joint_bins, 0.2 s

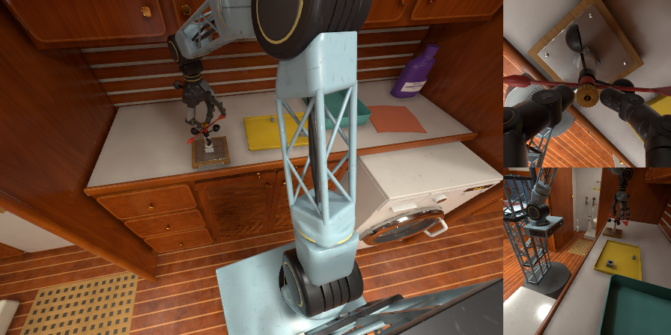R joints 2 23 21 95 -9 63 71, 701 155 1084, 0 0 -100, 65 -76 0, 27, tips 0 -26 175, 30 97 175, 0 24 178, -30 97 175. Torso joints 446. Base. Camera 13 179 1592, 60 -20 -77, -32 -95 0

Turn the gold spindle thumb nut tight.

137 130 140 128 123 129 66 48 128 127 129 128 138 121 128 128 128 128 136 124 128 128 128 128
